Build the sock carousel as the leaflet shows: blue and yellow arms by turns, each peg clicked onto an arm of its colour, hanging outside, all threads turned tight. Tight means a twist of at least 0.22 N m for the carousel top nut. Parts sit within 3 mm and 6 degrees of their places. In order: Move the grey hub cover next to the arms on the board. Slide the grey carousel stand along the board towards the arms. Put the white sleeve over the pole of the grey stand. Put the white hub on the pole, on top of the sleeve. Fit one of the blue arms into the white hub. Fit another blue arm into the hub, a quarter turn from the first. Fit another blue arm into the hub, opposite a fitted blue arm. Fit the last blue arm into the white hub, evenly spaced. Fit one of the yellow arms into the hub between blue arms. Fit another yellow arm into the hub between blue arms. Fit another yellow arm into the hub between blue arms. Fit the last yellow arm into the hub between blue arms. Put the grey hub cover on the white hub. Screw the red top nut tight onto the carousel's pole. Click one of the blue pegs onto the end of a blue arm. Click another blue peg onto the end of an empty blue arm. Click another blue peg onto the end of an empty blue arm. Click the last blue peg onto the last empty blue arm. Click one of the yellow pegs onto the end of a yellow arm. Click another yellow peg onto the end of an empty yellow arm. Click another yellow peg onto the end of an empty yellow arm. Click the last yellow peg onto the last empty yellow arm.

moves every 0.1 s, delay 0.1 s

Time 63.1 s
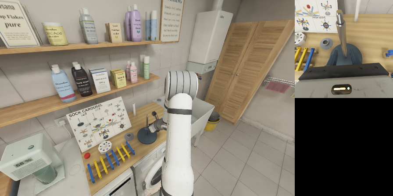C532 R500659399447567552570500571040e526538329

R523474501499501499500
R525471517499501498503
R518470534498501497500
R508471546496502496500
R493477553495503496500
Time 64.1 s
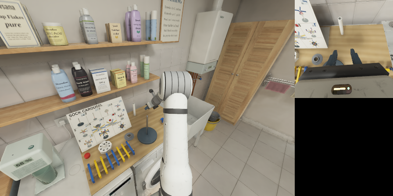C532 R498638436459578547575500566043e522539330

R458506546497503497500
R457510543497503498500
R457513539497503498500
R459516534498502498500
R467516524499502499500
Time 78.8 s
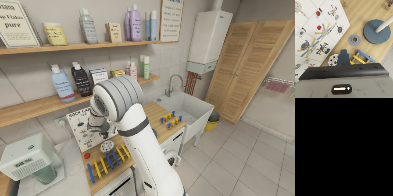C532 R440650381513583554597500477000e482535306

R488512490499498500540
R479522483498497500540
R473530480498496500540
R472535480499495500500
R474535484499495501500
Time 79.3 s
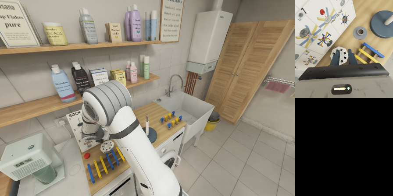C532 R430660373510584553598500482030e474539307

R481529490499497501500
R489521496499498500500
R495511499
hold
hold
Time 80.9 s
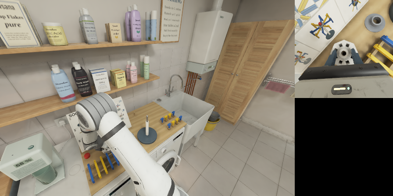C532 R424680375507585552599500487048e461553315

R500500500500500500460
hold
R500499500500500500462
hold
hold
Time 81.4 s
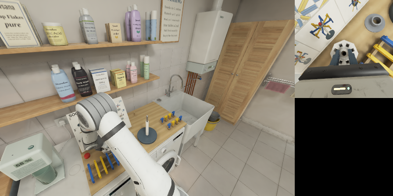C532 R424680375507585552599500487027e461553315

hold
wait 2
R501489501
R504476503
R510462507500501500500
R515451511501502500500
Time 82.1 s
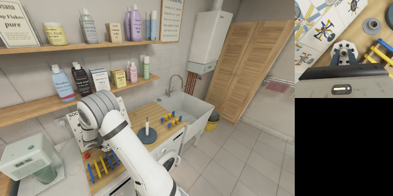C532 R426673376507585552599500487026e464550314

R520446514501503500500
R524445515500503500500
R527446515500504500500
R531447515500505500500
R534450515500505499500
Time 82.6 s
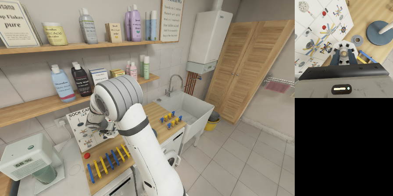C532 R438645383510585552598500481026e482535307

R537452516501506499500
R541456516501507500500
R544459516500507500500
R548462516500508499500
R550465516500509499500
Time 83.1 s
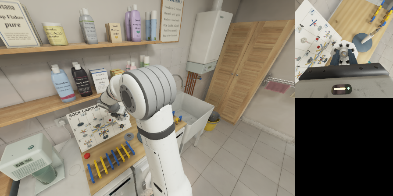C532 R460620392516585551595500469026e499527299

R552469515500509499500
R555473515500509500500
R556479514500509500500
R553484513501509499500
R542491510500507499500
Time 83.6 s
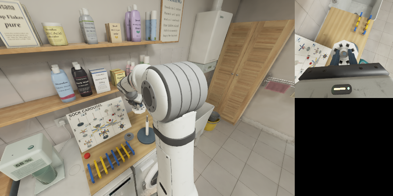C532 R489606399524585547589500454026e510524294

R529497506500505499500
R515503503
R504507501500501500500
hold
hold
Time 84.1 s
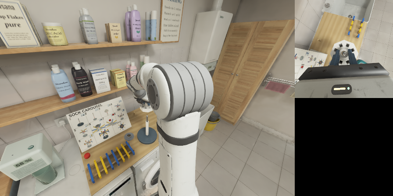C532 R500607402528585545586499449026e513524294

R500500500
hold
R500501500
R500509500
R501518499
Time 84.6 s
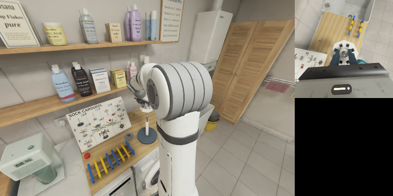C532 R500607402527585545586500449026e513524294

R501524499
R501525500
R500522500
R500518500
R500516499
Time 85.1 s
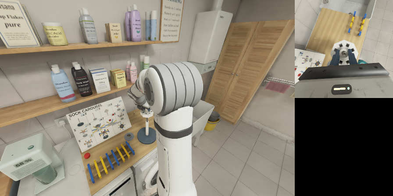C532 R500620402528585545586499449026e511525299

R500516499
R500515499
R500514500
R500508500
hold
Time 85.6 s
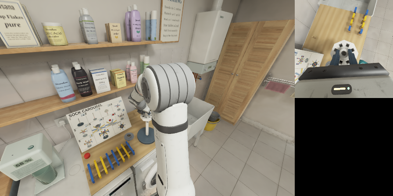C532 R500628402528585545586499449026e510526303

hold
hold
hold
R500506500
R500513500
R500517500
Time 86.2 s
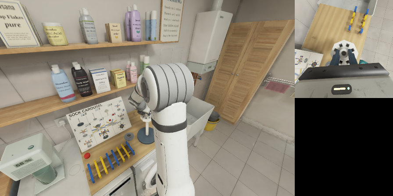C532 R500630402527585545586500448026e510526304

R500517499
R500516499
R500515499
R500509500
hold
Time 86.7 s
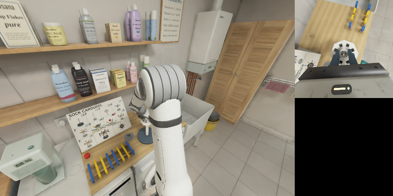C532 R500639402528585545586499449026e508528309

hold
hold
R500500500500500500518
hold
hold
hold
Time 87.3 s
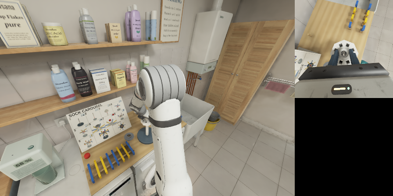C532 R500639402527585545586500449039e508529309

hold
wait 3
R497490495
R493481489500499500500
R489477483499496501500
R485481479497491502492
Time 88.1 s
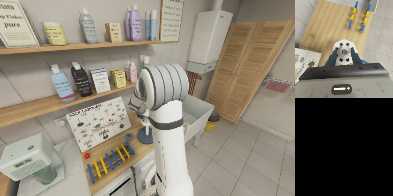C532 R499635399527585545586500449044e508527305

R477498471492481503500
R470517462488472504486
R467532459486469503500
R467542459485468502500
R470549461484468501500
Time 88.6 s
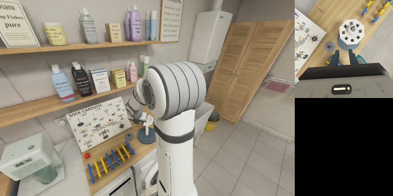C531 R485637383507592538599499485030e510524296

R474552463484467499500
R480554468484466496500
R486553474484467495500
R493542484487473495500
R498527492491481496500
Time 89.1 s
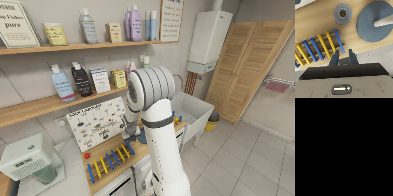C532 R473665364497600508589499545030e500531312

R501512496496490498500
R501504499499497499500
hold
R500500500500500500500
hold
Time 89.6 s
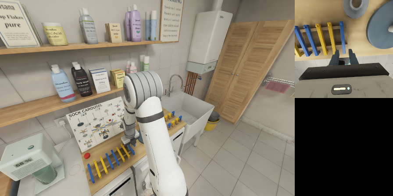C532 R473672362500600500579500561030e496535319

R500500499
R500506499
R501512500
R501517500
R501517499
R500516499
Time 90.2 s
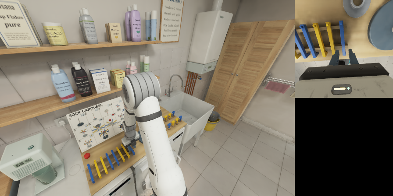C532 R473677362500600500579500561030e494538322

R500513500
R500507500
R500502500
hold
R500500500500500500470
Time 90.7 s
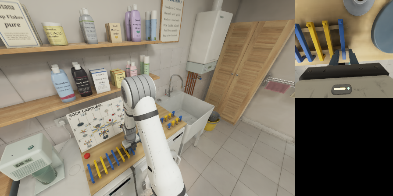C532 R473682362500600500579500561030e492541326

hold
hold
hold
hold
hold
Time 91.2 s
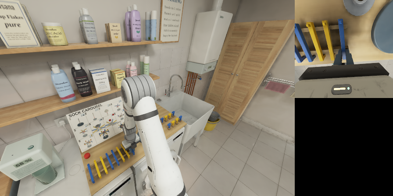C532 R473682362500600500579500561011e492541326

hold
hold
R501488499500501500500
R504475497500503500500
R510461494501508501500
R516451492502514501500
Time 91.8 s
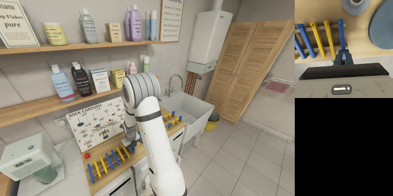C532 R474675361500600500581500558011e495538322

R522444494502519501500
R526442499501522501500
R529444506501526500500
R530447513501530500500
R532451521501534500500
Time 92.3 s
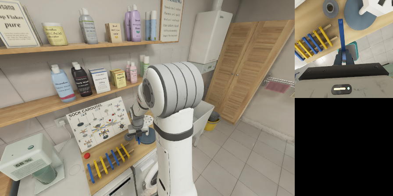C532 R487646361499600505598500521011e511524297

R535456529501537499500
R535463538500540499500
R534471546500541499500
R531483552500540500500
R526493556499538500500
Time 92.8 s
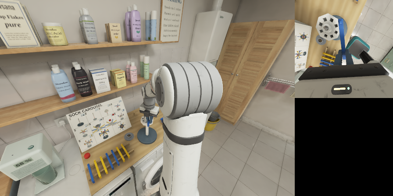C532 R505625380502600505587500451011e517523294

R518505557498533501500
R509516554499526502500
R501520540499516502500
R496519524499508502500
R496515511
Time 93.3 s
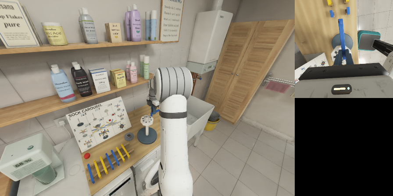C532 R511630405501600500555499416011e517533319

R498510504
R499505500
hold
R500500500
hold
R500501500
R499505500
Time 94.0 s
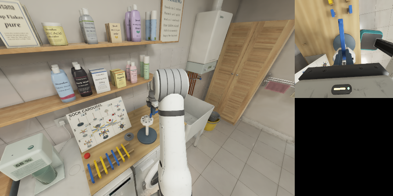C532 R510634407500600500553500416011e517535324

R499511500
R499515501
R499516500
R500510500
hold
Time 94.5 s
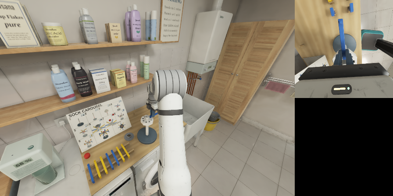C532 R510640407500600500554500416011e516537327

hold
hold
R500501500501500500515
hold
hold
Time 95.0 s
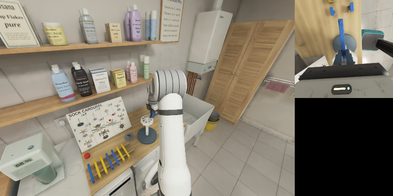C532 R510641407500600501554501416017e516537327

R500499500
hold
hold
hold
R499489500500499500500
R497478499499497500500
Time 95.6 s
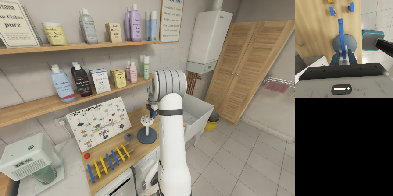C532 R510641407500600501554501416026e516537327

R486469494499487500500
R473467487500476500500
R462474475500468500500
R457486464499464501503
R456499458499463501500
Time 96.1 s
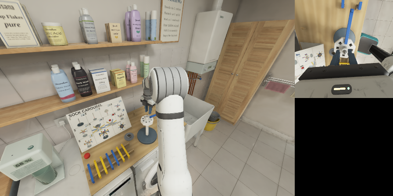C532 R499626401500600500578500437026e513532317

R458509456499464500500
R460517455499466500500
R462522455499469500500
R463526456499471500500
R465529457500472501500
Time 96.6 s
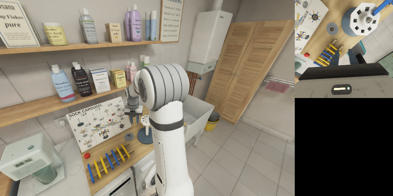C532 R477632378500600499600500498029e507527305

R467533459500474501500
R469536460500476500500
R470540462500478500500
R472543465500480501500
R476546470500484501500
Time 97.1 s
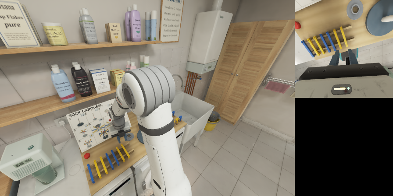C532 R459650356501600500590499545029e498528303

R481545475500489501500
R487537484500494501500
R493526491500497501500
R497514496
hold
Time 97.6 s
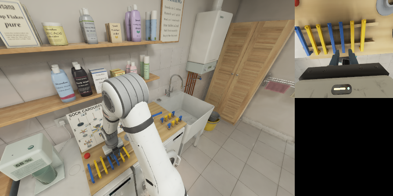C532 R450671345500600500579500561029e485535309

hold
hold
R501510500
R502520500
R501523500
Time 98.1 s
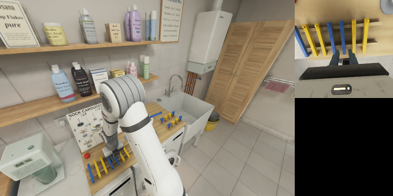C531 R450675344500600500579500561029e483536311

R500520500
R500512499
hold
hold
R500499500500500500471
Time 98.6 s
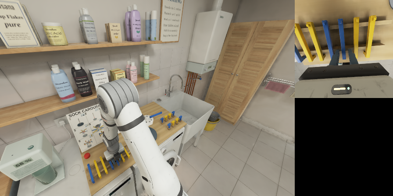C532 R450682344500600500579500561029e479541315

hold
hold
hold
hold
hold
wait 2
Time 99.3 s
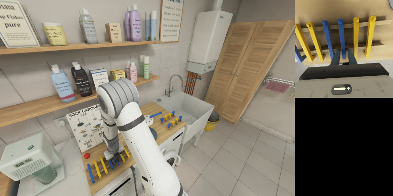C532 R450682344500600500579500561020e479541315

hold
hold
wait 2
R502489502
R504477505
R510464512501501501500
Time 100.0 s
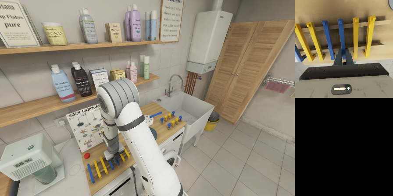C532 R450681344500600500579500561011e480539314

R515455521502502502500
R519450528502502502500
R521450531502502501500
R522452534503502501500
R523454537503502500500
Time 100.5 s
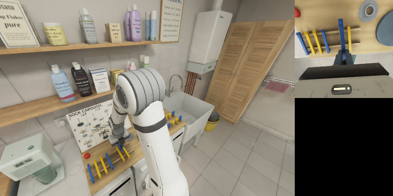C532 R458657356497600503581501558011e497529305

R524457541502502500500
R524461544502502501500
R525466547
R526471549501502500500
R527479551500502499500
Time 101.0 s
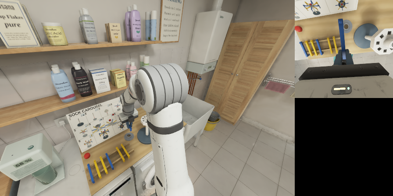C532 R471634379495600507583501556011e507527304

R528486553
R531496552498501498500
R531505547497501497500
R526511534496500497500
R520512519497500497500
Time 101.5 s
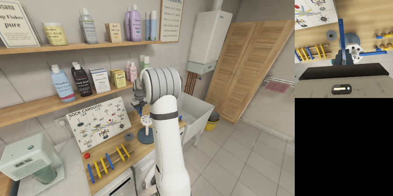C532 R487629406497600503584501554011e509534321

R511510508499500498500
R503508502
R500506500
hold
hold
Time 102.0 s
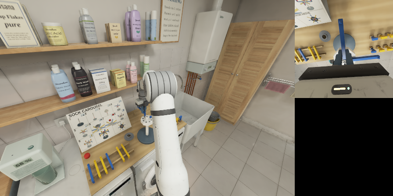C532 R493634411500600500584500554011e509538328

R500499499
R500500499
R500505499
R501511499
R501515500
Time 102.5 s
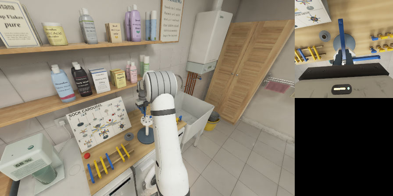C532 R493635411500600500584500554011e509538328

R501515500
R500509500500501500500
hold
hold
hold
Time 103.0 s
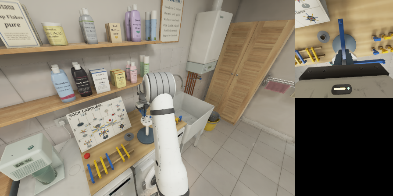C532 R493640411500600500585500553011e509540330

R500500500500500500515
hold
hold
hold
hold
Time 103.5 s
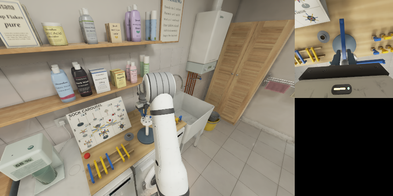C532 R493640411500600500585500553026e509540330

hold
R500491500
R499482498
R490480489501499501500
R480485479502498502500
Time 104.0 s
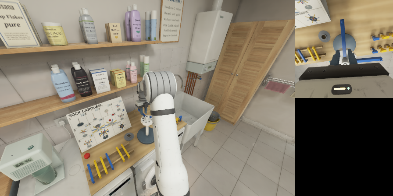C532 R492635410500600501585500553026e509539329

R471494468502497501500
R467503459502497501503
R466511455
R467515454501498501500
R469519455
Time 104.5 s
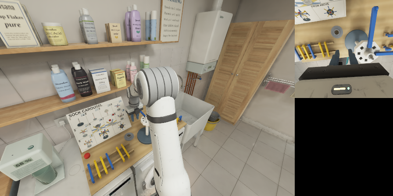C532 R476636391498600504582499557029e506531315

R470521454500499501500
R471523455499499501500
R471524455499498501500
R471527456
R472528456499499500500
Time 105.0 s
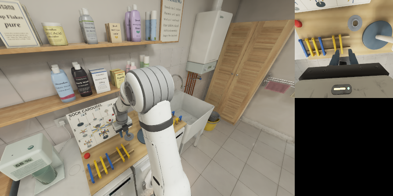C532 R460649366497600504580500559029e500529306

R473530457499499499500
R474531459499499499500
R476532462498499500500
R479531466497499500500
R485526475497500499500
